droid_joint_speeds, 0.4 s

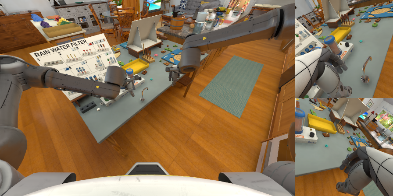R joints 106 59 -108 109 -115 53 -96, 619 -162 172, 0 0 -100, 100 0 0, 34, tips 14 26 134, 26 76 135, 7 75 135, -11 43 71. L joints 76 56 -90 130 39 -72 117, 581 94 120, -4 -24 -97, -98 -17 9, 45, tips 14 -20 134, 26 -81 135, 6 -82 135, -11 -44 71. Torso joints 719. Base. Head 0 50. Camera 133 0 593, 64 0 -77, 0 -100 0

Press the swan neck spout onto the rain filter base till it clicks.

[0.00, 0.00, 0.00, 0.00, 0.00, 0.00, 0.00, 0.67, 0.000, 0.000, 0.000, 0.000, 0.000, 0.000, 0.000, 0.000, 0.000, 0.000, 0.000, 0.000, -0.05, -0.10, -0.02, -0.09, -0.06, 0.01, 0.00, 0.56, 0.000, 0.000, 0.000, 0.000, 0.000, 0.000, 0.000, 0.000, 0.000, 0.000, 0.000, 0.000, 0.000, 0.000, 0.000, 0.000, 0.00, 0.00]
